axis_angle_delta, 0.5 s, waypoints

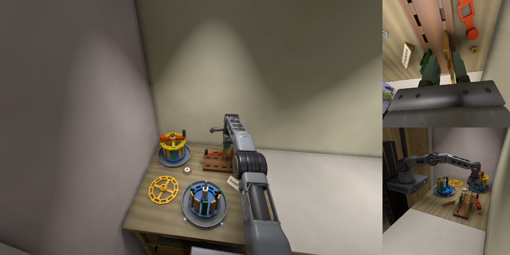R 699 35 163, 0 0 -100, 100 1 0, 28. Base. Camera 27 177 769, 80 10 -59, 12 -99 0

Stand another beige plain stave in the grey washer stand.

position: 0.1 0.0 -2.5; rotation: 0.99 0.10 0.06 0.5
base: 0.0 0.0 0.0
